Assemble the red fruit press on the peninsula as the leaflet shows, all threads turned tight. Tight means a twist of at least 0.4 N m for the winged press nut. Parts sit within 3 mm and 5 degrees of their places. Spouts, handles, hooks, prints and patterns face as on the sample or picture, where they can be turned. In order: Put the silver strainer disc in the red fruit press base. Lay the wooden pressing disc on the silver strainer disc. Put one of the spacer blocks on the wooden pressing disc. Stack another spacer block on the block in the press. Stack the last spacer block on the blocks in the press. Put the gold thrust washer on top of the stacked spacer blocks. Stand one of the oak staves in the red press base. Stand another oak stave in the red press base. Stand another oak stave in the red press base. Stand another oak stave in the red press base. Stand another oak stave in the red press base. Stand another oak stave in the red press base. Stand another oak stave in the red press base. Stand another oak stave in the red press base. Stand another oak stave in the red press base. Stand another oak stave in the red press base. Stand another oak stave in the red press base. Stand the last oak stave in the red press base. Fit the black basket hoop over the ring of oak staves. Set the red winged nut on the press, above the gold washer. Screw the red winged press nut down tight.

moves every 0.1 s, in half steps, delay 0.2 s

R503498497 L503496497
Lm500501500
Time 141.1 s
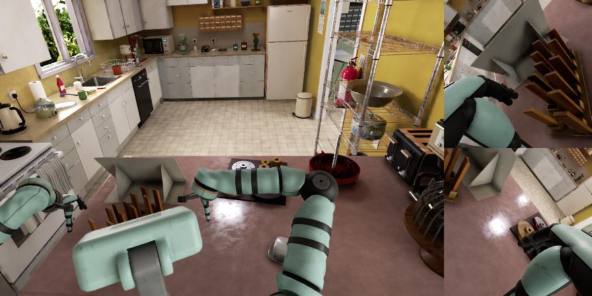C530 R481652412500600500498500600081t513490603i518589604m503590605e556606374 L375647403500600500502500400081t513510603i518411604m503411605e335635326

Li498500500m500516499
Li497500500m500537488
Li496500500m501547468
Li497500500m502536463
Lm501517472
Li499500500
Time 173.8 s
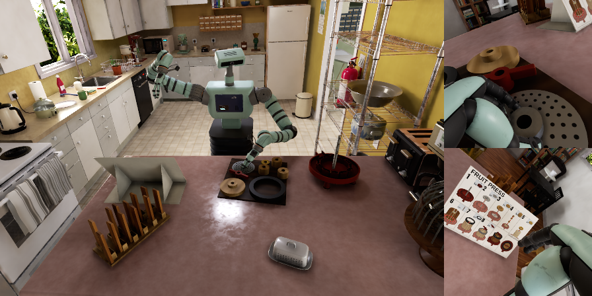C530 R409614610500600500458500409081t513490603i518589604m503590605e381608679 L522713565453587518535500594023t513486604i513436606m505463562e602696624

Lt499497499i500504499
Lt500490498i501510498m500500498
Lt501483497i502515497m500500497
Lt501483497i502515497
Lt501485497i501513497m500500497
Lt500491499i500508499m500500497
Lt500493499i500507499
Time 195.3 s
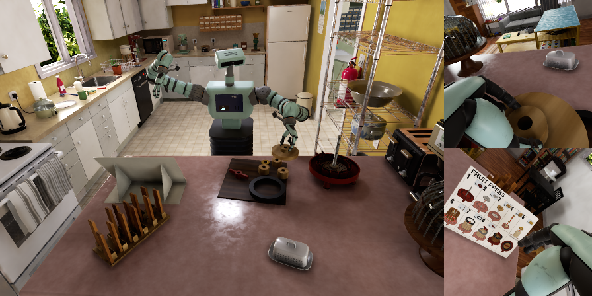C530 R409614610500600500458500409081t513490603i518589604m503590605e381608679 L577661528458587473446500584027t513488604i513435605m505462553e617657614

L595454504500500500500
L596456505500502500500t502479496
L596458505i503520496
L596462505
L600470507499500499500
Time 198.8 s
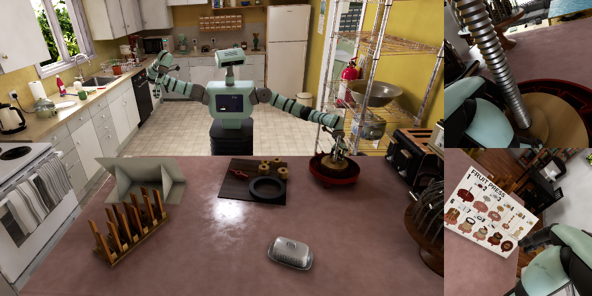C530 R410614610500600500458500409081t513490603i518589604m503590605e381608679 L640691536461589476450501586027t514488604i512434605m505462553e628669633

hold
Lt500487498i501513498
Lt500496500i501504500
Lt500501500i500499500
Lt500501500i500499500
Lt500501500i500498500
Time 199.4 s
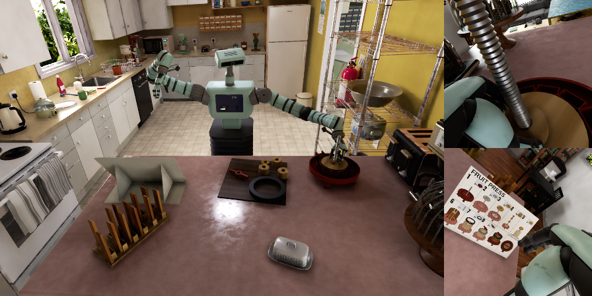C530 R409614610500600500458500409081t513490603i518589604m503590605e381608679 L640691536461589476450501586029t513489605i512433606m505462553e628669633

L502502493t500502500i500498500
Lt500505500i500495500m500500501
Lt500507500i500494500m500501505
Lt500505500m500502506
L504502496m500501506
L517492503t499500500m500500505
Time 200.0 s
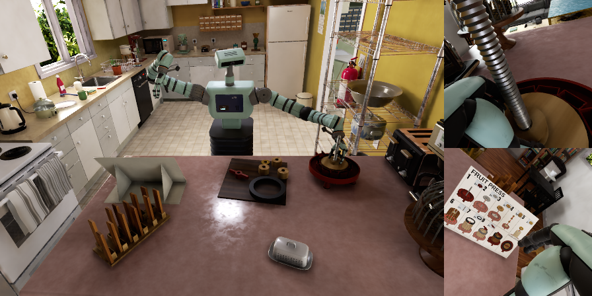C530 R409614610500600500458500409081t513490603i518589604m503590605e381608679 L640691536461589476450501586038t513495605i512427606m505463555e628668633

L531482512
L546468522m500500503
L550460535500502500500t500501500i501499500
L506472547
L453488555500504500500i500498500
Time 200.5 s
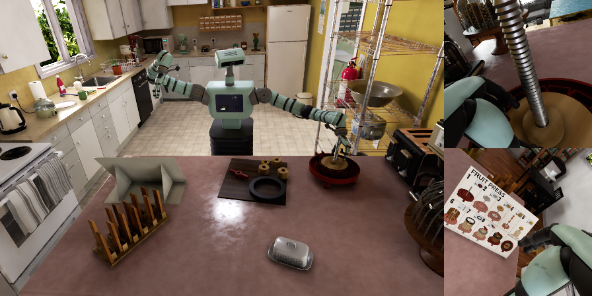C530 R409614610500600500458500409081t513490603i518589604m503590605e381608679 L648685541461589476450501587039t512496605i512426606m505464562e632664637

L426496559501506501500t500501500e536502604
L418498559501506501500t500502500i500498500e527502595
L414502552500506503500
L410504542501508504500t500502500i500498500
L406504529501508504500
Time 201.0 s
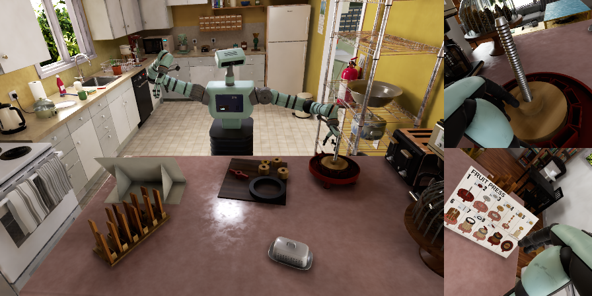C530 R410614610500600500458500409081t513490603i518589604m503590605e381608679 L633681558461589477453502588042t512498605i513423606m505464563e639664657

L401506515501508504500t500502500i500498500
L398510495
L397512479500506503500t500502500i500498500e496500484
L399512467500508503500e494504473
L402512458501508504500t500502500i500498500e488506459
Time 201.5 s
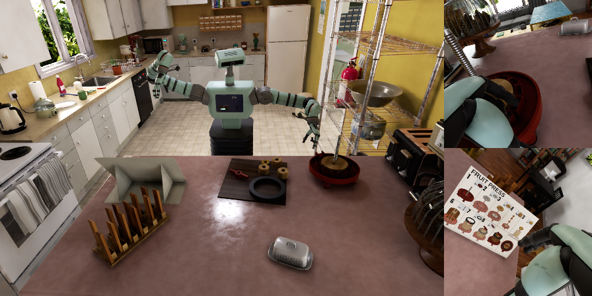C530 R409614610500600500458500409081t513490603i518589604m503590605e381608679 L607682563458588479458501591046t513501605i513421606m505464563e639661656

L405514458501506504500e484514457
L405518464500506503500
L403522477500506503500
L403528491498504504500t500501500
L408530502498504504500
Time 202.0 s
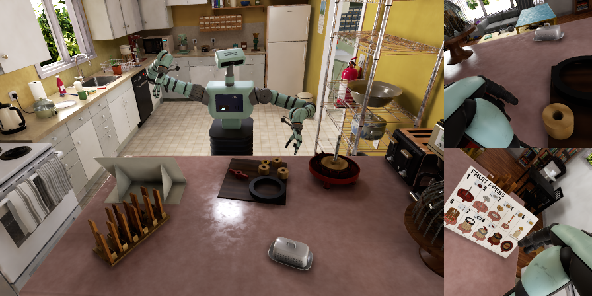C530 R409614610500600500458500409081t513490603i518589604m503590605e381608679 L581685554456588483464500593049t512503605i513419606m505464563e631667638

L416532511500506503500
L436528511
L457520507
L477512502
L493506498500502500500
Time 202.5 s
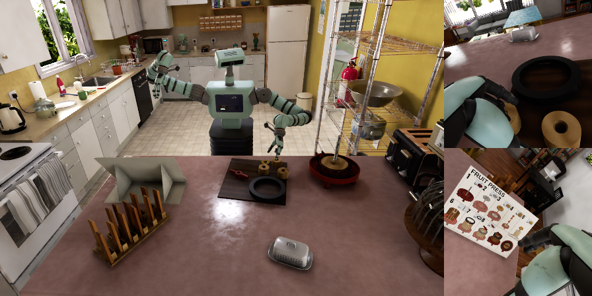C530 R409614610500600500458500409081t513490603i518589604m503590605e381608679 L559693557453587484468500595050t512504605i513419606m505464563e624675630

hold
hold
L496516487t500499500
L489532480t500498500i500501500
L484544474t500495501i500504501m500500499
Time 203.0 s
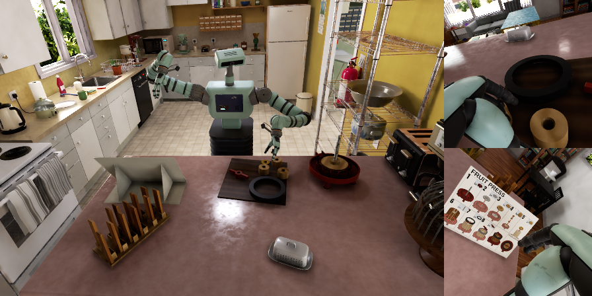C530 R409614610500600500458500409081t513490603i518589604m503590605e381608679 L557693557453587484468500595050t512504605i513419606m505464563e623677630

L479550473t500498500i500501500m500499500
L479546478t500497500i500503500
L482540484t500491501i500508501m500500498
L485534490t500499499i500501499m500501500
L487528493t500496500i500504500
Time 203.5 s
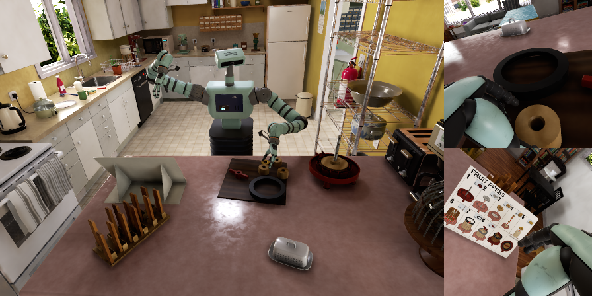C530 R409614610500600500458500409081t513490603i518589604m503590605e381608679 L552705552453587485468500595044t513499605i513422606m505463562e617684628

L492518494t501489500i501510500m500500498
Lt500503500i500498500m500500501
Li500495499
Lt500506499i500494499
Lt500501499i500499499
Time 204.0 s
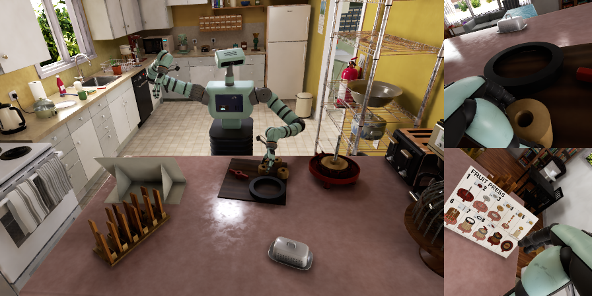C530 R409614610500600500458500409081t513490603i518589604m503590605e381608679 L550709551453587484468500595038t513495605i513426606m505464561e615686627

Lt500493500i500505500
Lt500494500
Lt500495500i500506500
Lt500502500i500501500
Lt500495500i500507500m500500499
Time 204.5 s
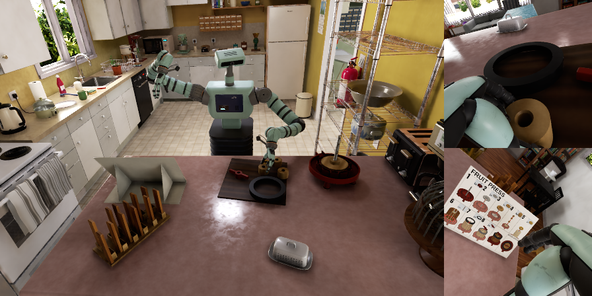C530 R409614610500600500458500409081t513490603i518589604m503590605e381608679 L550709551453587484468500595036t513494605i513427605m505464563e615686627

Lt501486499i501514499m500500497
Lt501479498i501519498
Lm500500497
Lt501479497i501520497m500500497
hold
Lm500500497
hold
L502502496
L502498496i503520498m500500497
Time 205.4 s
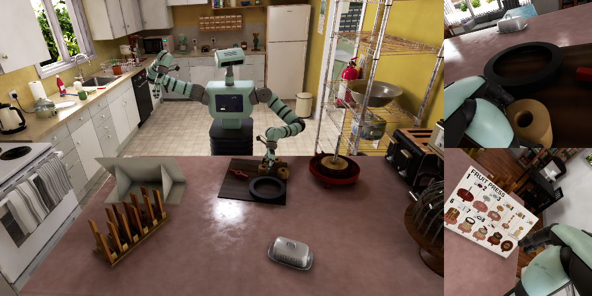C530 R409614610500600500458500409081t513490603i518589604m503590605e381608679 L550709551453587484468500595034t513493604i512429605m506464556e615686627

L500490494
L500478494500498500500
L502468496
L510450496500498500500t501480498i501521497m500499499
L520432492500496500500
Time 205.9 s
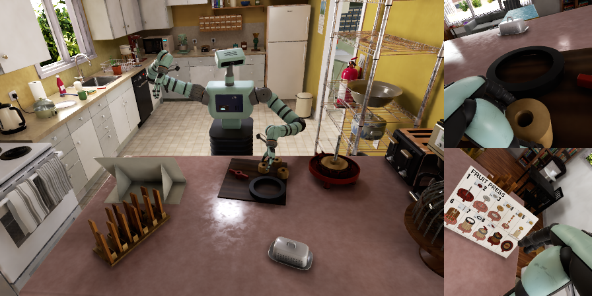C530 R409614610500600500458500409081t513490603i518589604m503590605e381608679 L550704551453587484468500595033t513492604i514429605m506464554e615684626

L541428488500494500500
L565432485
L577438482501496501500
L581440481501494501500e549448537
L581440481500494500500
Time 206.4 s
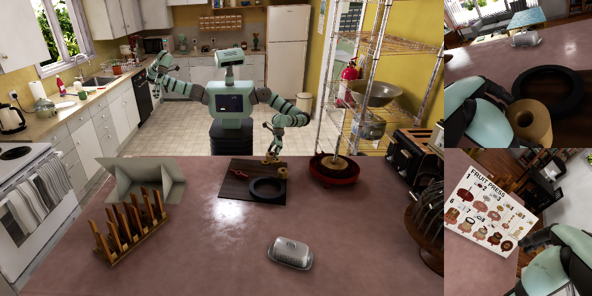C530 R409614610500600500458500409081t513490603i518589604m503590605e381608679 L563684549454587482464500593034t512493605i513429605m506463553e623671626

L580440482
L578438481500496500500
L580438479500494500500
L580440479500494500500
L581440481500494500500e525458532
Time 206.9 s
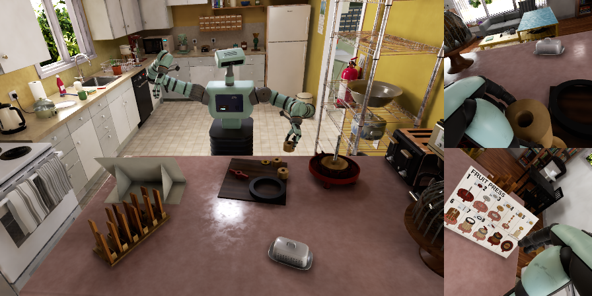C530 R409614610500600500458500409081t513490603i518589604m503590605e381608679 L586667545454587480460499592034t512493605i513429605m506463553e630659631

L581438481499494499500
L580438479499494499500
L581442478500494500500
L585448479500492500500
L592458478
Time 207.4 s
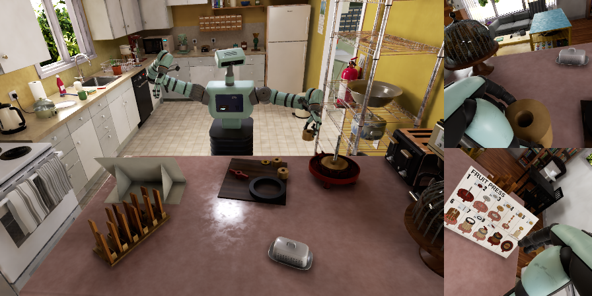C530 R409614610500600500458500409081t513490603i518589604m503590605e381608679 L608650541455587479456499590034t512493605i513429605m506463553e631650630

L597472477499494499500
L598492475499492499500
L594506477
L577510479500494500500
L556510483
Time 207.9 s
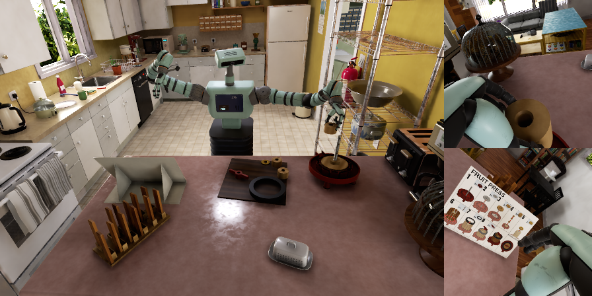C530 R410614610500600500458500409081t513490603i518589604m503590605e381608679 L633643537456587476452500588034t512493605i513429605m506463553e628645626

L530508488
L510504490
hold
hold
hold
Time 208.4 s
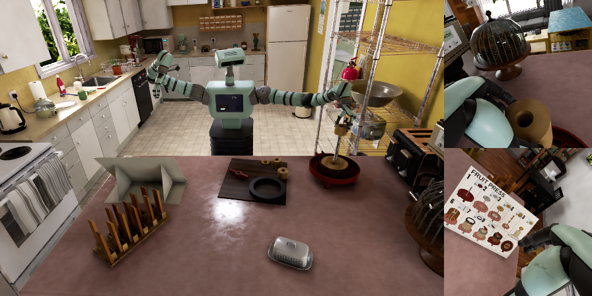C530 R410614610500600500458500409081t513490603i518589604m503590605e381608679 L641644536457587475450500587034t512493605i513429605m506463553e626643624

hold
hold
L502500493
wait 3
L503512492
L502524493
L503528494
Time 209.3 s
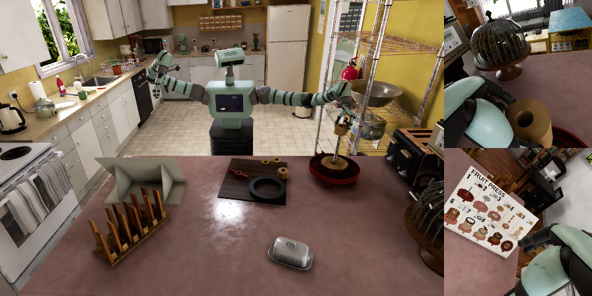C530 R409614610500600500458500409081t513490603i518589604m503590605e381608679 L640644536457587475450500587034t512493605i513429605m506463553e626644624

L504526493
L504526493499500501500
L502530493t502479497m500499500
L502544493
L503558494e525532540
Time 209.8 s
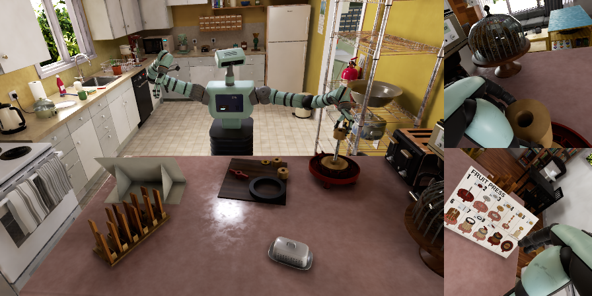C530 R410614610500600500458500409081t513490603i518589604m503590605e381608679 L640652536457587475450500587034t512493605i513429605m506463553e628648626

L503566494e523538542
L503568494
L503568494
L502568496
L502566496
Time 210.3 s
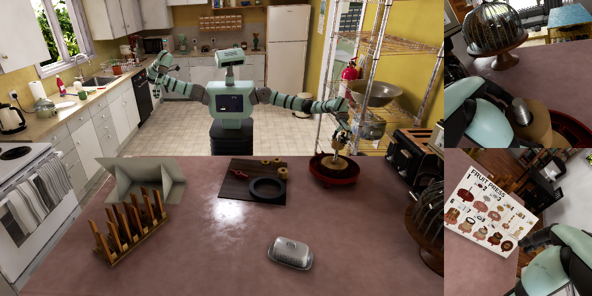C530 R410614610500600500458500409081t513490603i518589604m503590605e381608679 L640668536457587475450500587034t513492605i513429605m505462553e630658630

L503558494
L502546493
L500530494
L500516494
hold
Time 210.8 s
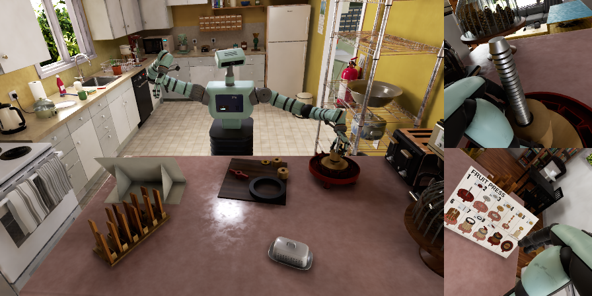C530 R410614610500600500458500409081t513490603i518589604m503590605e381608679 L640683536457587475450500587034t513492605i513429605m505462553e629665632

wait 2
Lt501490500i501511500
Lt500501500i500501500
Li500499500
Lt500501500i500499500
Lt500501500i500498500
L503502494t500502500i500498500
L503502494t500506500i500494500m500501503
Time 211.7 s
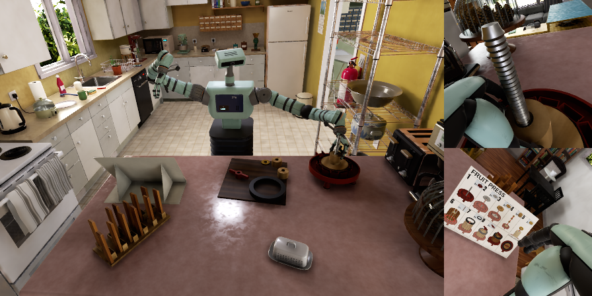C530 R409614610500600500458500409081t513490603i518589604m503590605e381608679 L640683536457587475450500587039t512495605i513426605m505462553e629665632

Lt500505500i500495500m500502506
Li500497500m500502506
L510498499m500500506
L525486506
L538474519
L546462534m500500502
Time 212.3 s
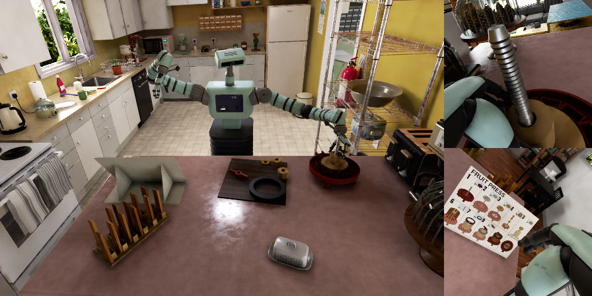C530 R409614610500600500458500409081t513490603i518589604m503590605e381608679 L643682537457587475450500587046t512500605i513421605m505463561e630664633

L517468541
L458490540
L414506535t500501500i500499500e533504590
L397514529e525504576
L396518516t500501500i500498500e517502556
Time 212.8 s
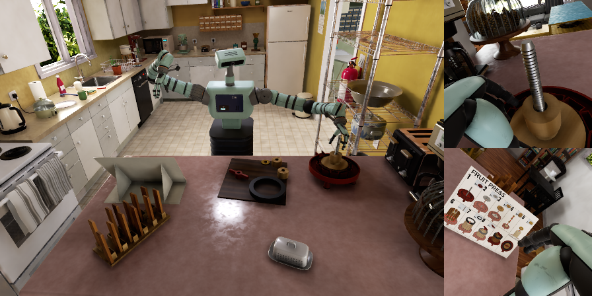C530 R410614611500600500458500409081t513490603i518589604m503590605e381608679 L638676549457587474450501586046t512501605i513421605m505463563e636661646

L395522500i500499500e509500530
L396526483t500501500i500499500e501506507
L397530471e493512487
L400532468501500501500t500501500i500499500e489516480
L402534475
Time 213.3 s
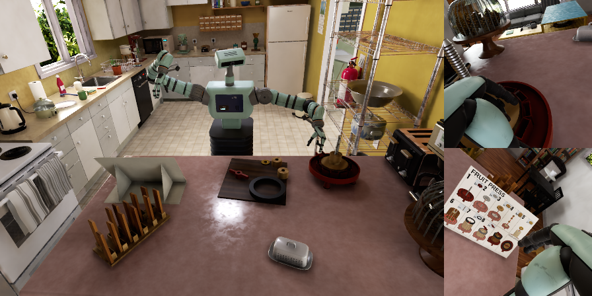C530 R409614610500600500458500409081t513490603i518589604m503590605e381608678 L610681549458587475450501586048t512502604i512419605m505463563e636664645

L404540486t500501500
L408542499
L422538505
L442530506
L465520503
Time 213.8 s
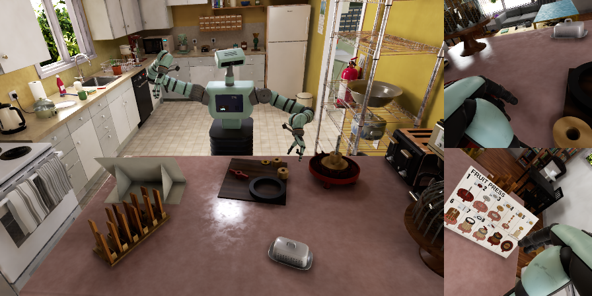C530 R409614610500600500458500409081t513490603i518589604m503590605e381608679 L585691547458587475450500586050t512503604i512418605m505463563e629672636

hold
L499504496
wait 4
L503504494
hold
hold
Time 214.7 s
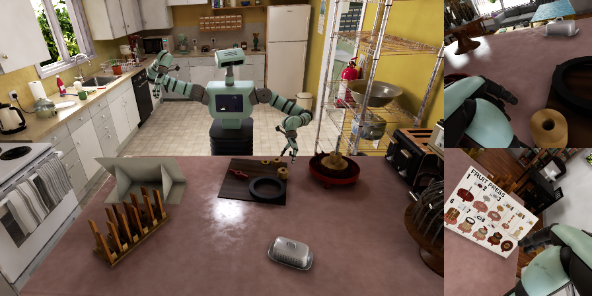C530 R409614610500600500458500409081t513490603i518589604m503590605e381608679 L580693548457587475450500586050t512503604i512418605m505463563e627674635

hold
L496518487
L492532477t500499500i500501500
L487542471t501494501i501505501m500500499
L485550470t500498500i500502500m499500500
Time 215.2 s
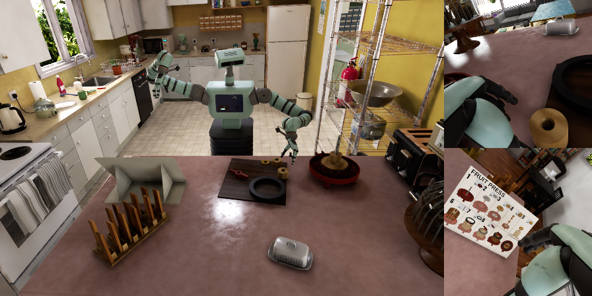C530 R409614610500600500458500409081t513490603i518589604m503590605e381608679 L579696546457587475450500586050t512503604i512418605m505463563e626676634

L486548474t500496501i500504501
L485540481t500492501i500509501m500500498
L486532486t500501500i500499500m501500500
L489528488t500495500i500504500m501500499
L493518493t501490500i501510500m500500498
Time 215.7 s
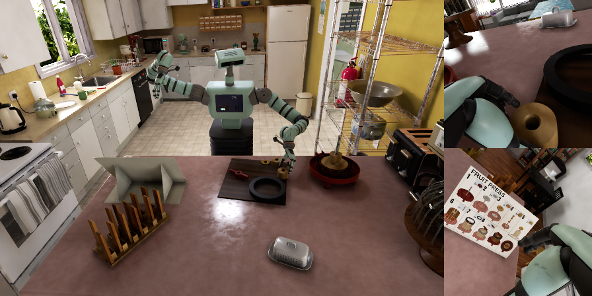C530 R409614610500600500458500409081t513490603i518589604m503590605e381608679 L575707541457587475450500587039t512496606i513426607m505463561e620683631

Lt501483499i501517499m500500497
hold
Lm500500497
Lt501487499i501512499
Lt501485499i501515499m500500497
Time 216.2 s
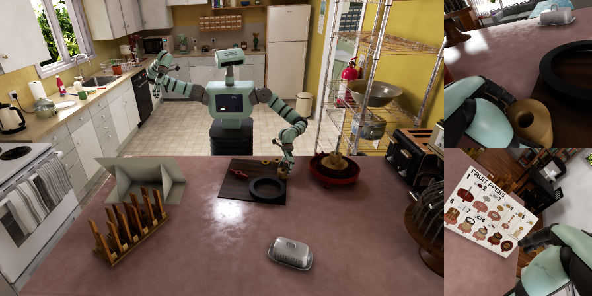C530 R409614610500600500458500409081t513490603i518589604m503590605e381608679 L574709540457587475450500586035t513494605i513428606m505463557e619684631

L500504494t501484499
Lt501482498i501518498m500500498
Lm500500498
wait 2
L500496497m500499499
L500488497
L502478496
L503466494
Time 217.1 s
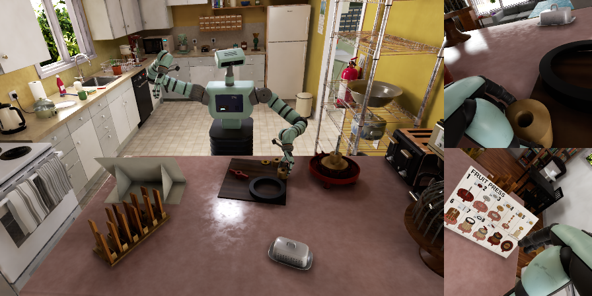C530 R409614610500600500458500409081t513490603i518589604m503590605e381608679 L574708540457587475450500586035t513493605i513428606m505463554e619684630

L509444495500498500500
L519426493
L540422492500498500500
L557420490500496500500
L565422490
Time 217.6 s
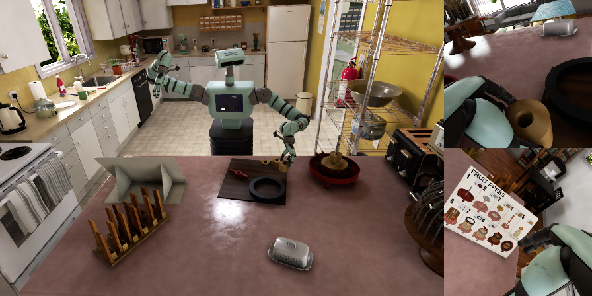C530 R409614610500600500458500409081t513490603i518589604m503590605e381608679 L577693540457587474449500586036t513494605i513428606m505462553e623675628

L568422490500498500500
L570422489500496500500
L570422489e530448529
L568422490500496500500
L570422489
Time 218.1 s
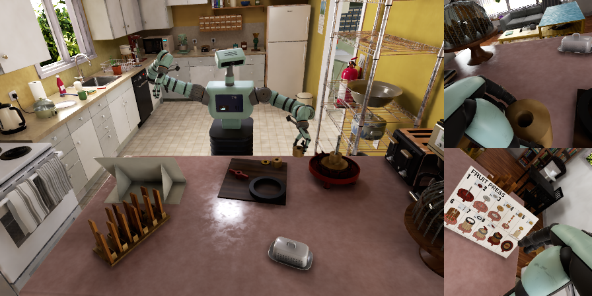C530 R409614610500600500458500409081t513490603i518589604m503590605e381608679 L596670539458587473446500584036t513493605i513428606m505462553e629661630

L571424488500496500500
L571426488
L580434488500496500500
L589448487500496500500
L595474487500496500500
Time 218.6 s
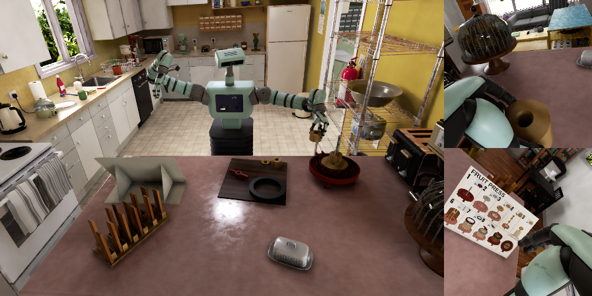C530 R409614610500600500458500409081t513490603i518589604m503590605e381608679 L615649537459587473444500583036t513493605i513428606m505462553e629649628

L597496485499494499500
L581508486
L557510487
L530506491
L510504493500498500500
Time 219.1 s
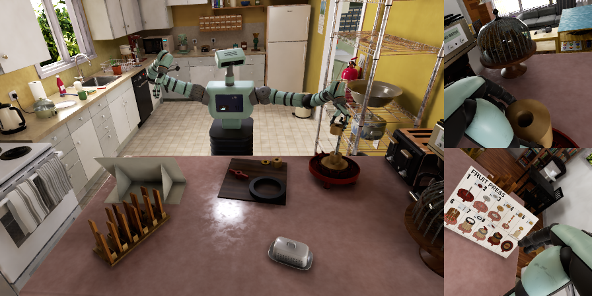C530 R410614610500600500458500409081t513490603i518589604m503590605e381608679 L638644536459587471442500582036t512493605i513428606m505462553e627645625

hold
hold
hold
hold
hold
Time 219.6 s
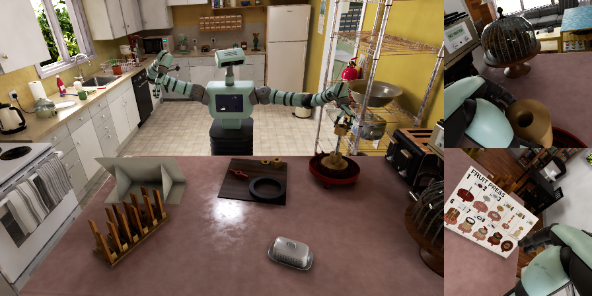C530 R410614610500600500458500409081t513490603i518589604m503590605e381608679 L641644536460587471442500581036t512493605i513428606m505462553e627645625

L502500493
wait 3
L503512494
L502524496
L502526496
L503526494
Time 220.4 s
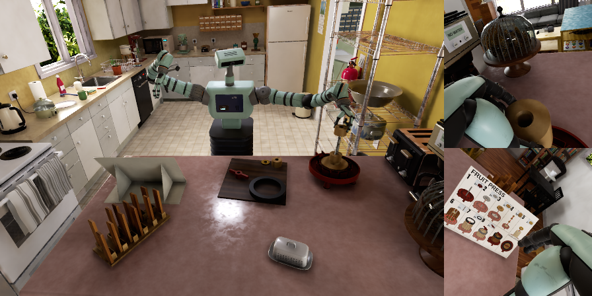C530 R409614610500600500458500409081t513490603i518589604m503590605e381608679 L640647536460587471442500581036t512493605i513428606m505462553e628646626

L503524494
L503528494
L502540493e520524536
L502552493
L503560494
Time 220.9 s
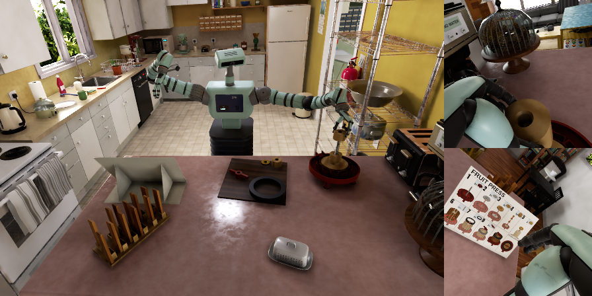C530 R409614610500600500458500409081t513490603i518589604m503590605e381608679 L640655536460587471442500581035t512493605i513428606m505462553e629651628

L503564494
L503562494
L503556494
L500542494
L500528494t503482498m500500499
